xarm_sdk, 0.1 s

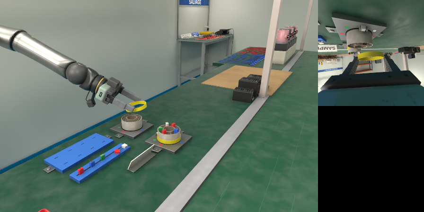R 556 -364 87, 37 -81 -46, 91 41 1, 75. Base. Camera -23 -879 386, 76 53 -37, 57 -82 -1
arm.set_servo_cartesian([555.8, -364.3, 86.7, 179.3, 62.9, 113.8])
arm.set_gripper_position(581)
base.move(0.0, 0.0, 0.0)

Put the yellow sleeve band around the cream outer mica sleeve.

arm.set_servo_cartesian([530.3, -363.2, 79.6, 180.4, 63.9, 112.5])
arm.set_gripper_position(569)
base.move(-0.1, 0.0, 0.0)
